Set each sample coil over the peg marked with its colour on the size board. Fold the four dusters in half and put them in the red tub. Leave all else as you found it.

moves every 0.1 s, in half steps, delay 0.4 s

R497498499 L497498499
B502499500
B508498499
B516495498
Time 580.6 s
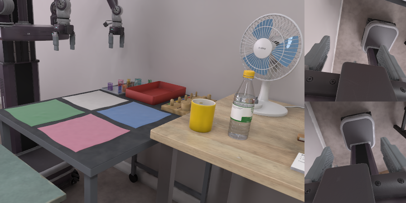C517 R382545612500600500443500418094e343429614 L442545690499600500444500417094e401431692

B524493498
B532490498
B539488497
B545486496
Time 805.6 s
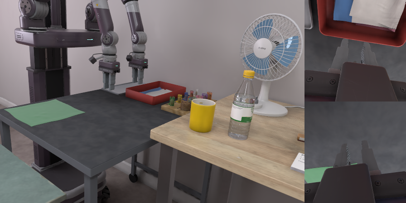C517 R451579551500600500579500438030e424458560 L482579591501600501578500437028e459460614

R413500452 L410498451
R413500452500500500503 L410498451498500501505
R413500452 L413500452
R415500451 L413500452
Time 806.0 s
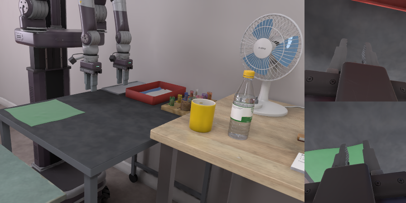C517 R432579540500600501578500438034e417454550 L464579580500600501578500437032e448459607

R415500451 L412498450499502503500
R413500452500502500504 L414498449499502503504
R413500452 L413500452
R414498449 L413500452
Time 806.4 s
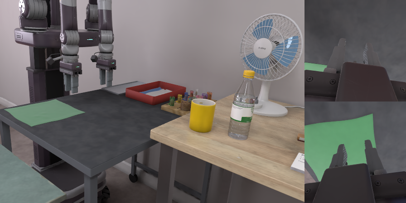C517 R413579530500600500578500438037e406453538 L445579569501600501578500437037e435460600

R416496448 L413500452
R418498448499500503504 L415500451499500503504
R421506450 L419508456
R430516455 L427518461
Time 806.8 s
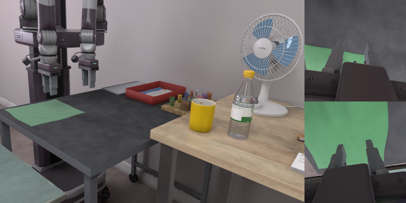C517 R394580519500600501578500437041e392452526 L426580558501600501577500437041e423462594

R452532468 L452534472
R479542481 L478546488
R496536493 L495540498
R501524497 L501528502
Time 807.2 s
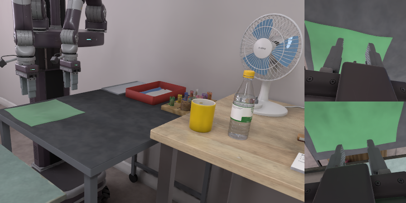C517 R376581509500600501578500437045e376454518 L408581548501600501577500437045e412467589

R500510500 L501512502
Re494508514
R498498501e496504513
Re496504513
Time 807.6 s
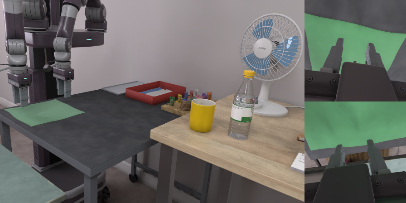C517 R372590506500600501578501437045e370462514 L403590545500600501577501437045e408475586

Re496504513
Re495504512
Re495504512 L502498504
Re495504512 L503498505
Re495504512
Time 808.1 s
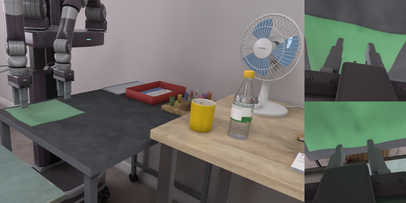C517 R372591506500600500578500437045e370464515 L403591545500600501577501437045e408477585

Re495504512
Re495504512
Re495504512
hold
hold
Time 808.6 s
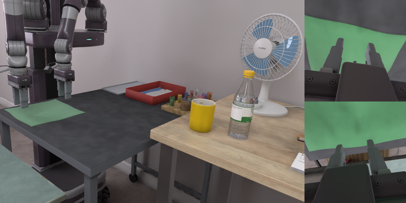C517 R372591506500600500578500437045e370464515 L404591545500600501577501437045e408477585

R500510504 L499510503
R502520504 L499522503
R502526504 L501528502
R502528504 L501528502
R502524504 L501526502
R500520504 L499524503
R499518503 L499518503
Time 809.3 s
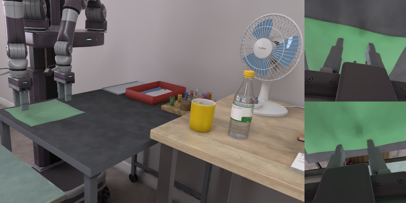C517 R372594506500600500578501437045e370466515 L404594545500600501577501437045e408479585

R499514503 L499514503
R499510503 L499510503
R501506502 L501506502
hold
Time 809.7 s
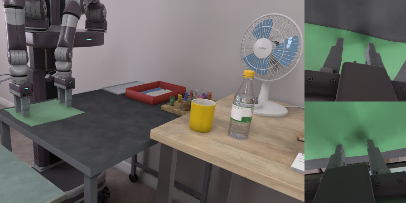C517 R372600506500600501578501437045e370472515 L404600545500600501577501437045e408484584

hold
L501502502
hold
R499500503500500500494 L501500502500500500494
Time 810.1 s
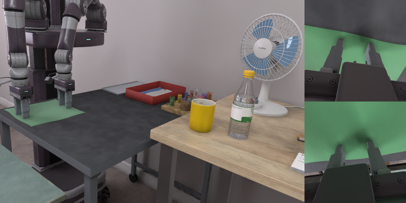C517 R372602506500600500578500437045e370475515 L404602545500600501577501437045e408487583

hold
hold
hold
R499500503500500500494 L499502503500500500494
hold
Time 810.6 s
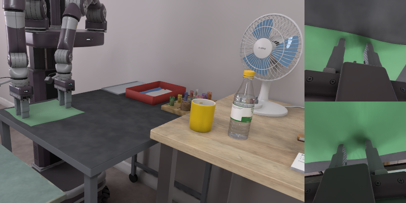C517 R372602506500600500578500437039e370475515 L404602545500600501577501437039e408487583

hold
R499500503500500500494 L500500504498500501494
hold
R500500504500500500497 L499502503500500500497
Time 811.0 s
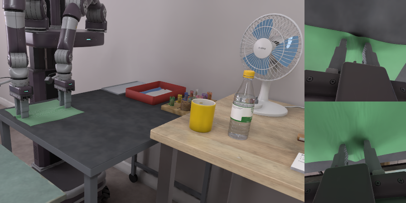C517 R372602506500600500578500437033e370475515 L404602545500600501577501437033e408487583

hold
hold
hold
R499500503502500499496 L500502504500500500496
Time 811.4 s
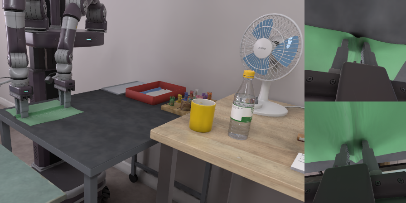C517 R372602506500600500578500437025e370475515 L404602545500600500577500437025e408487583

hold
hold
hold
hold
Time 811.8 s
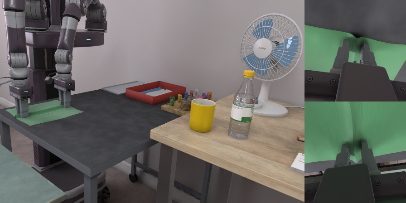C517 R372602506500600500578500437021e370475515 L404602545500600501577500437021e408487583

R499500503500500500494 L499502503500500500494
hold
L500500504500500500497
hold
R500500504500500500492 L499502503500500500493
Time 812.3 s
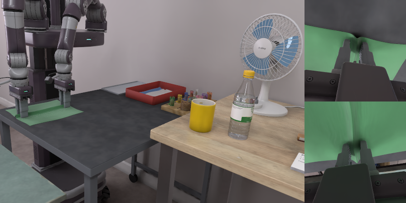C517 R372602506500600501578500437021e370475513 L404602545500600500577500437021e408487583

R500500504500500500492 L499502503500500500493
R499500503500500500495 L499500503500500500495
hold
hold
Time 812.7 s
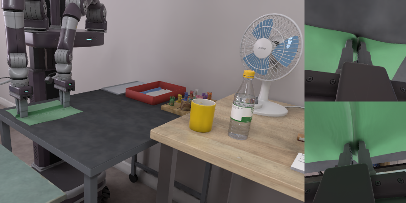C517 R372602506500600501578500437016e370475513 L404602545500600501577500437013e408487583

R499500503
hold
hold
hold
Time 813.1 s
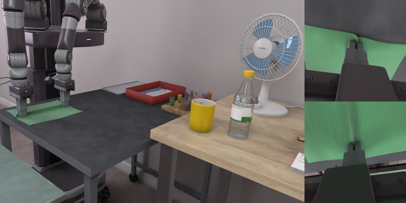C517 R372602506500600501578500437002e370475514 L404602545500600501577500437002e408487583

hold
R499494503 L499494503
R499484503 L499486503
R499474503 L501474502
R500466504 L502464504
R502456504 L502454504
R500448504 L501448502
R499446503 L501444502
R501444502 L501442502
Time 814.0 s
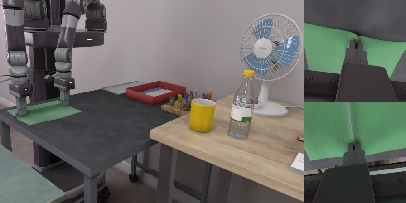C517 R372599506501600501578500437002e370472514 L404599545500600501577500437002e408484584

R501444502 L501444502
R502446504 L501446502
R502454504 L503452501
R503460501 L503458501
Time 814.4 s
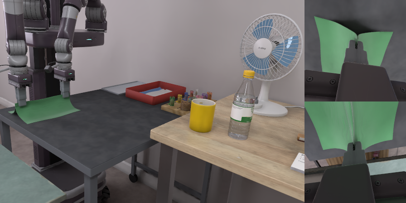C517 R372589506501600500578500437002e370461514 L404589545500600500577500437002e409475586

R501464502501500502500 L503462501
R504458503 L504456500
R507450501 L506448499
R509446500501500497500 L508444498
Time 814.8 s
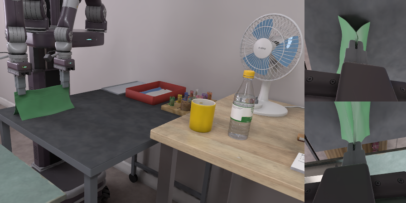C517 R373577505500600500578500437002e371450514 L404577545500600500577500437002e409466589

R508446498 L510444497
R507450496 L508450498
R507456496 L507456496
R506466499 L505466497
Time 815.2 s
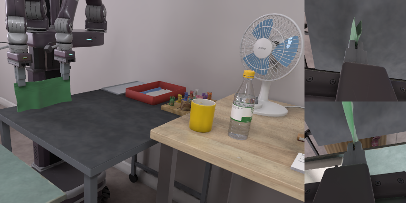C517 R374567505499600500578501437002e371441518 L405567544500600500577500437002e410459591

R504474500 L504476500
R503484501 L503486501
hold
hold
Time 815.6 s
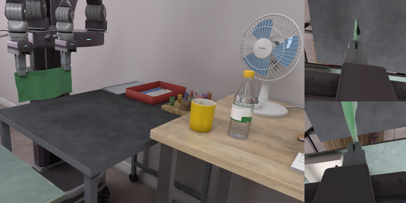C517 R375557504500600500578500437002e370433526 L407557543500600500577500437002e411452594

hold
hold
hold
R501498506
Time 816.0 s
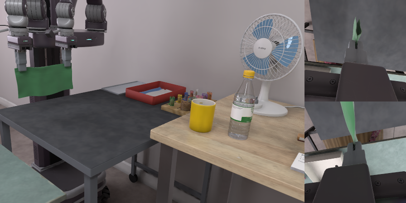C517 R376553503500600500578500437002e370431528 L408553542500600501577500437002e412451595

hold
hold
hold
hold
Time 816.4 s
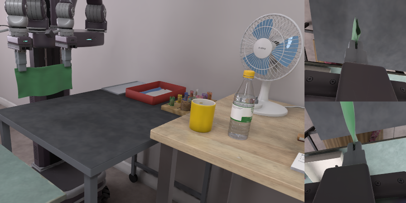C517 R376553503500600501578500437002e370431528 L408553542500600501577500437002e412451595

hold
hold
hold
hold
